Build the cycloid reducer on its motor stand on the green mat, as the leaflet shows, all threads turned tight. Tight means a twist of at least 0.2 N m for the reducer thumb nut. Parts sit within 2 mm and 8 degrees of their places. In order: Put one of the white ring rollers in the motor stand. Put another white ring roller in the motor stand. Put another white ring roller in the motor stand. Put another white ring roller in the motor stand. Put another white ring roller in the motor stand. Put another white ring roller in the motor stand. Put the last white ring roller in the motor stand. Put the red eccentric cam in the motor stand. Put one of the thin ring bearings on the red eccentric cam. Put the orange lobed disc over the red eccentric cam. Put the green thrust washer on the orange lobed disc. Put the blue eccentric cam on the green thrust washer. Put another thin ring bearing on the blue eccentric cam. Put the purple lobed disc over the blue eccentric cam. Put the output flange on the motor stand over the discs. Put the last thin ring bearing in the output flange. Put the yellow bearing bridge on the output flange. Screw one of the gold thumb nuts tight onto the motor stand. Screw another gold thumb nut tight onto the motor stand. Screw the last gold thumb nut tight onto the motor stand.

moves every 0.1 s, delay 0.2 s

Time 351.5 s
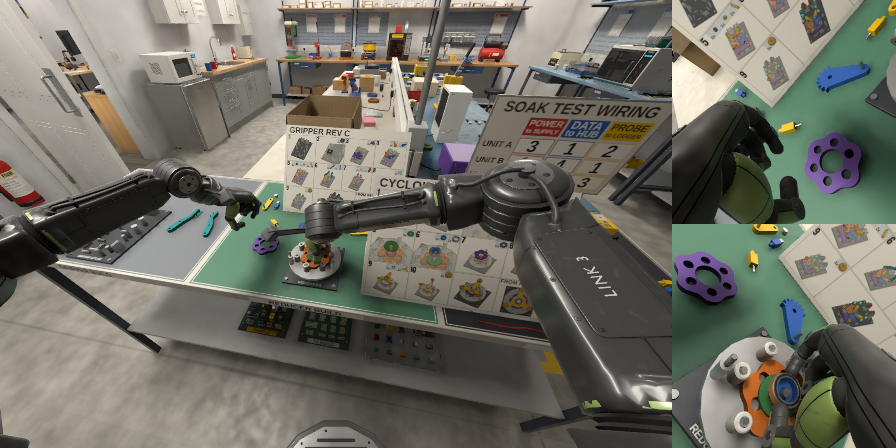C542 R486618352500600500479500598017t517524606i517568608m506544564r490542557l478541552e563546311 L438608369501600500454500411014t517473607i517433608m506456574r490459566l479461560e386558283 E500541

R501501499
R501501499
R501501499
R501501499
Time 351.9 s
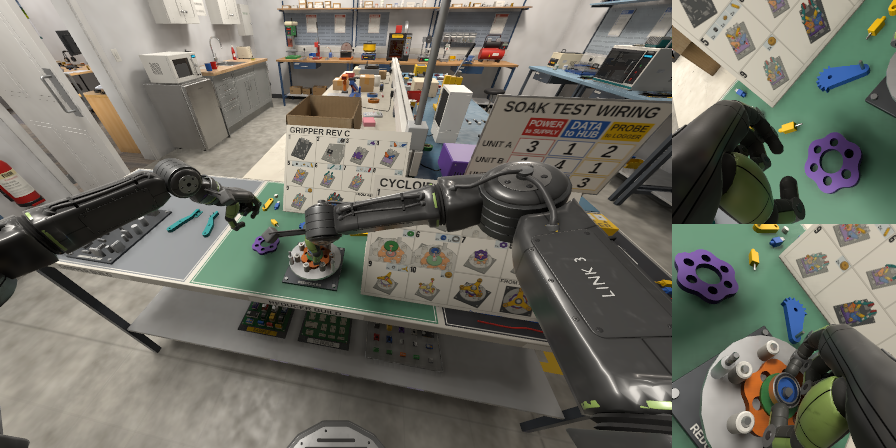C542 R486619352500600500479500598017t517525606i517568607m506544564r490542557l478541552e563547311 L438608369501600500454500411014t517473607i517433608m506456574r490459566l479461560e386558283 E500541

hold
hold
hold
hold
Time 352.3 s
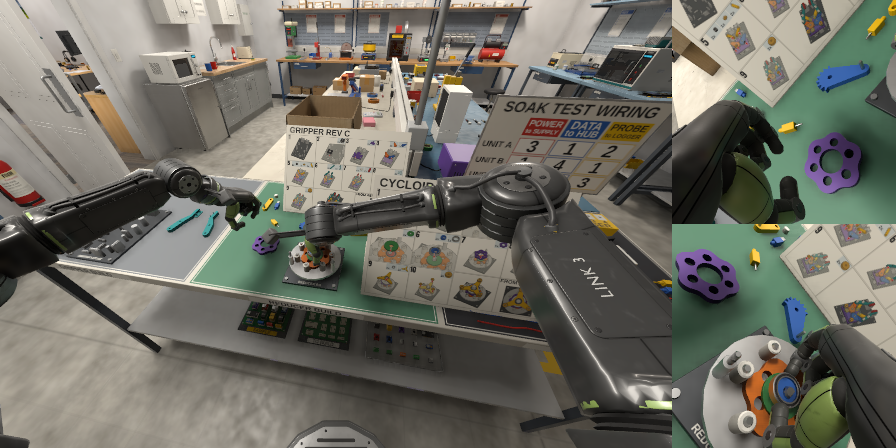C542 R486619352500600500479500598017t517524606i517568607m506544564r490542557l478541552e563547311 L438608369501600500454500411014t517473607i517433608m506456574r490459566l479461560e386558284 E500541

hold
Rt499501500i500497499 Lt499507501i499493500
Rt500501500i500499500 Lt498514506i498483509
Rt500499500i500501500 Lt498519514i498473517
Rt500496500i500504500 Lt499526516i499474515
Rt500495501 Lt500521511
